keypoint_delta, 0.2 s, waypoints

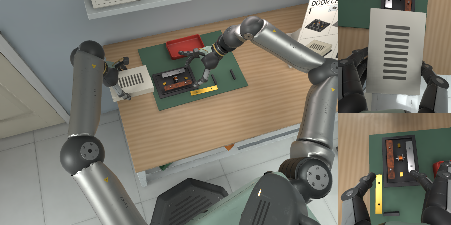R 152 884 529, -54 82 -18, -32 0 95, 75, tips 0 -52 145, 23 98 133, 0 41 147, -23 103 129. L -116 869 462, 42 90 13, 31 -1 -95, 99, tips 0 60 145, 23 -57 146, 0 -57 146, -23 -57 146. Base. Camera 967, 6 93 37, 100 -7 0

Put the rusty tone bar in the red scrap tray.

R497505493495500517507500481t500509500i500505496m500488500r500499500 L500500500496500514505499486t500464498i500525500m500525500r500525500 B500500500
